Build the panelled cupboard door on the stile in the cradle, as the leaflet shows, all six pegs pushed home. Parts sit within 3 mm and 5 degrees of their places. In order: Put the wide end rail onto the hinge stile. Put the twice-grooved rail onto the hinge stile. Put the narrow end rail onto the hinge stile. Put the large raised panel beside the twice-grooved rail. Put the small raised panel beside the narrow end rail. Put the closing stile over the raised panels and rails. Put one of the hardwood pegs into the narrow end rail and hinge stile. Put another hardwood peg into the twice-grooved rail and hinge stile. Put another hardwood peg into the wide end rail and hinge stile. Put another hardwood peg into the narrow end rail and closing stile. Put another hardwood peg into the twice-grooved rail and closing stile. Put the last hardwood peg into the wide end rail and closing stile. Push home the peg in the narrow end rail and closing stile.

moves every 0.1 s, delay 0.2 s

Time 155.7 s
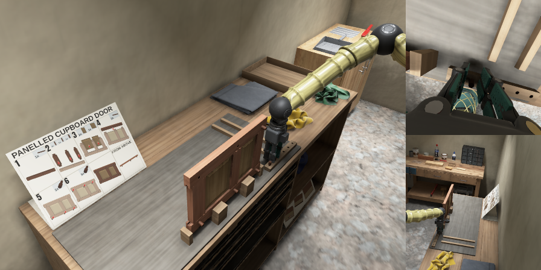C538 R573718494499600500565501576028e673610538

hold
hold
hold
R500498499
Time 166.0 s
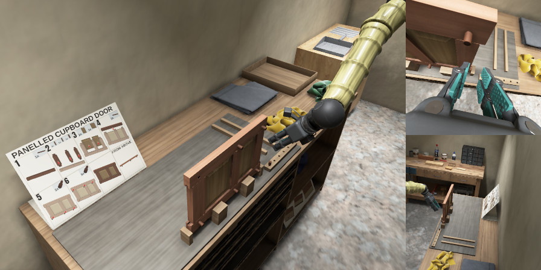C538 R567673461457579543573501569028e666571516

R502534527487497486500e510531523
R495536524487496486500e501533517
R489537522487496486500e493535512
R486539521488496487500e487536507
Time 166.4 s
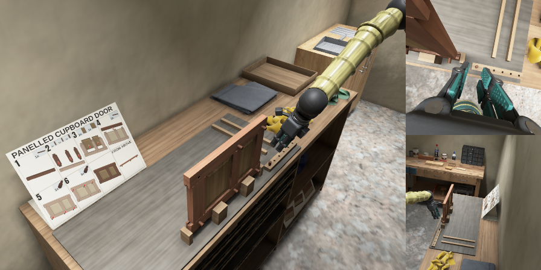C538 R573688476476595522570501571028e674584529

R486538519489496488500e485536504
R491531513492497492500e487529502
R495521506496499496500e491518500
R499511502e494509499
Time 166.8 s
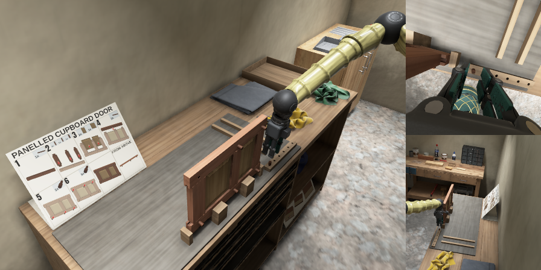C538 R568703484493600506567500575028e669599533

R500506499
hold
R500501500
hold
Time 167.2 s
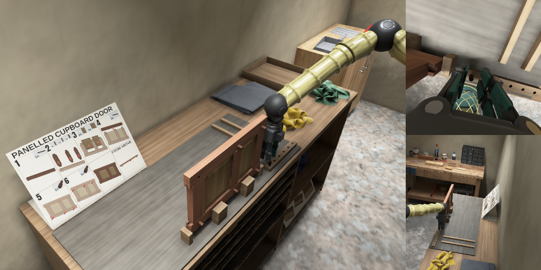C538 R566711487499600500565501576028e667604533

hold
hold
R501505499
R501512499
R501515500500499499500
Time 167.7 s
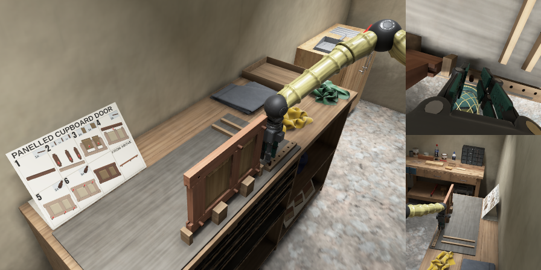C538 R566711487499600500565501576028e667604533

R500514500
R500508499
hold
hold
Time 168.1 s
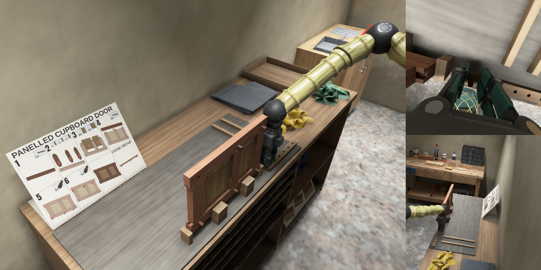C538 R566718487500600500565500576028e665607532

R500500500500500501472
hold
hold
hold
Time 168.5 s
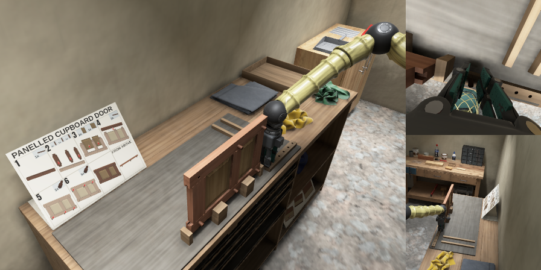C538 R566718487499600500565501576018e665607532

R501498499
R501492499e502499501
R500485500e503496501
R500481500e504493501
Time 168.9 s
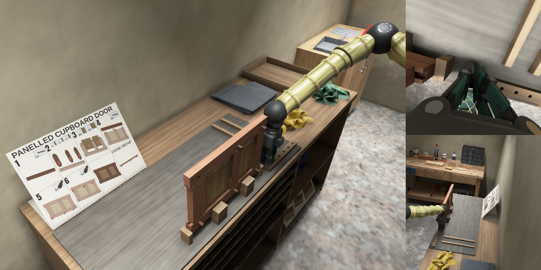C538 R566718487499600500565501576010e665607532

R500482499e505492501
R500489499
hold
hold
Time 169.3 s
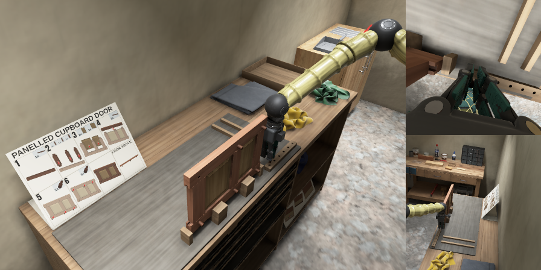C538 R566710487499600500565501576010e667604533

hold
R506494482504499506500
R512487465508498513500e507477497
R511483457509498516500e503474493
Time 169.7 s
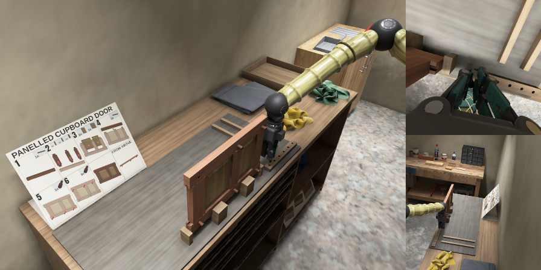C538 R566710487498600500565501576010e667604533

R504483458509498515500e495477488
R496485459509497515500e488479483
R490486461509497515500e482482479
R484484461509497515500e477484476
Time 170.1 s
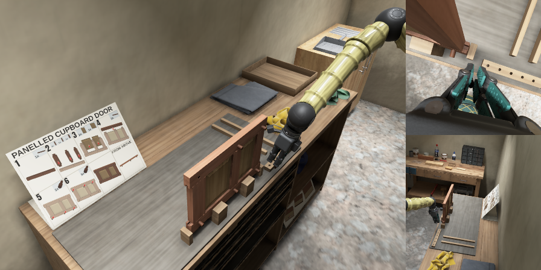C538 R570704471478597512562504578010e668594530

R479482462509498515500e473487472
R474483462509498516500e470490469
R472484463510498516500e468493467
R472484463510498515500e468495465
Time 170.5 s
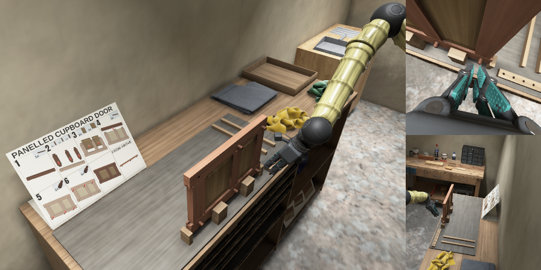C538 R563696452454586524557508582010e658586519

R472483463510498515500e468496461
R471481463511498515500e468495458
R470480463511499515500e469495456
R471479464511501514500e470497453
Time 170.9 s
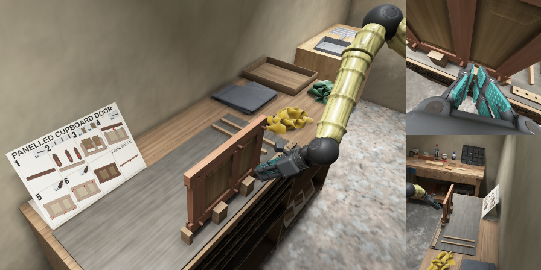C538 R552690438438571532553508584010e645584504

R471478465511502514500
R471477465511503514500
R471476466512504513500
R471475466512504513500
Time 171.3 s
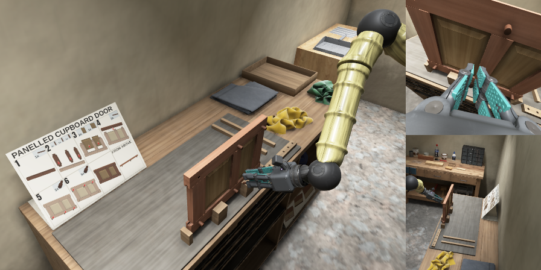C538 R538680421424548544553506585010e632582483

R471474466512505513500e479503443
R471474466512506512500e481507443
R471474467512506512500e484508442
R472475469512506512500e487509445
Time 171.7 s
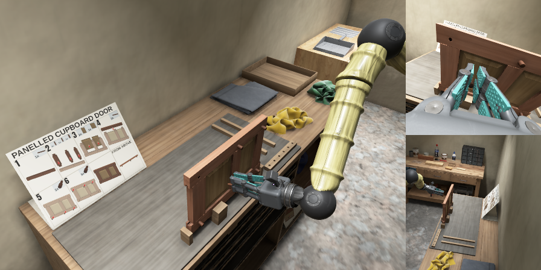C538 R527670408420528554557503582010e623581459

R474477474510505510500
R478484487507503507500
R483492499504502504500
R488497506
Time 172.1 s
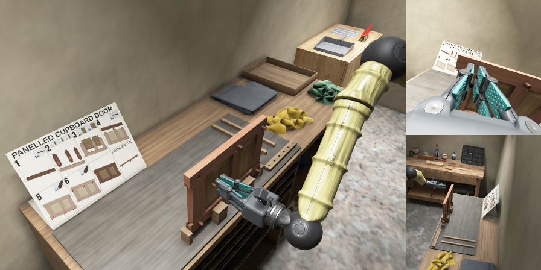C538 R514659393423504564564500577010e617585436

R492499508
R495500505
R498500503
hold
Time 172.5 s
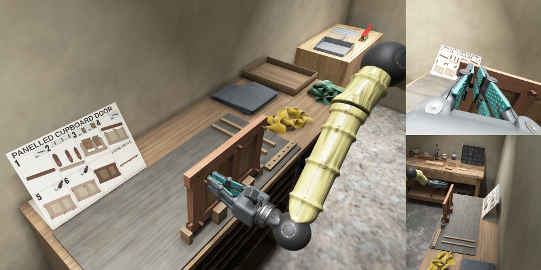C538 R509658395424500565565500576010e616587432

R500500501
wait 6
R501500500
hold
hold
hold
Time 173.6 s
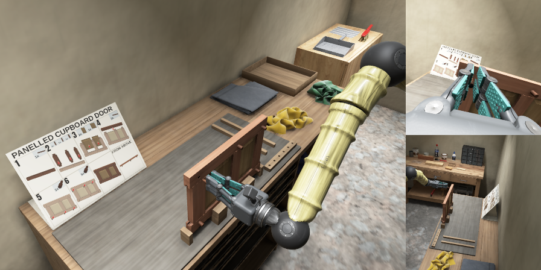C538 R509658395424501565565500576010e616587433

R497499502
R494499504
R494499505
R494499504500500501500
R493499505e499505505
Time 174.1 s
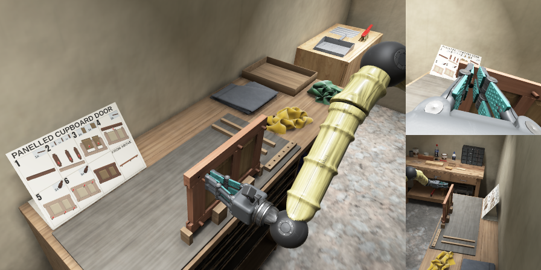C538 R508658396424500565565500576010e616587433

R491499507
R490500509
R492499508
R496499504
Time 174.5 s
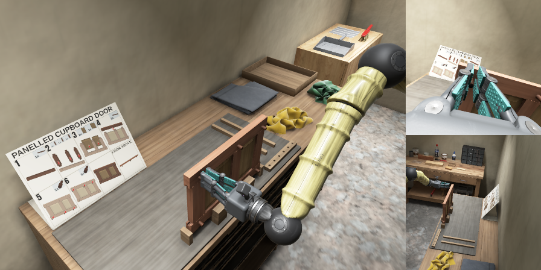C538 R504658399424500565565500576010e616589434

hold
hold
R499499500
R498499501
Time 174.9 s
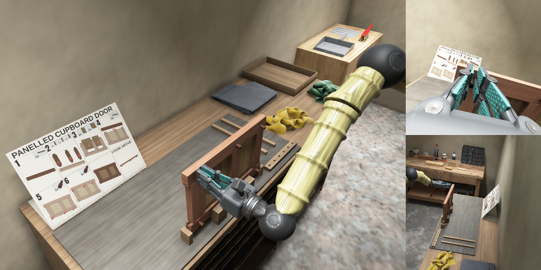C538 R502658401424500565565500576010e615590435

R498500501
R499500502
hold
R499500502
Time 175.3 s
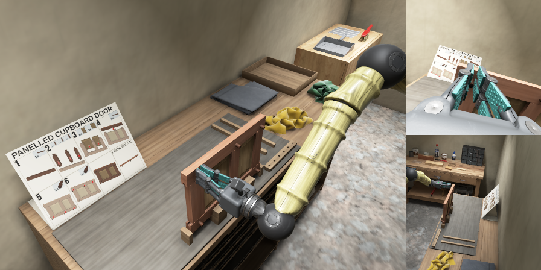C538 R501658401424500565565500576010e615590435

R496500503
R495500504
R497499503
hold
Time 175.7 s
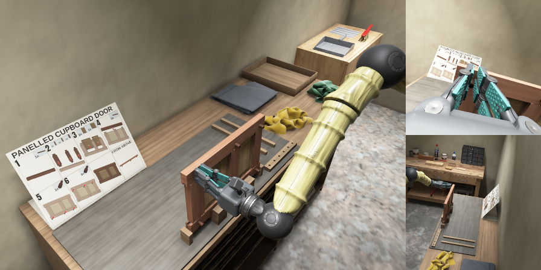C538 R501658402424500565565500576010e615590435

R500499500
R502499499
R503499497
R504499497500500500500
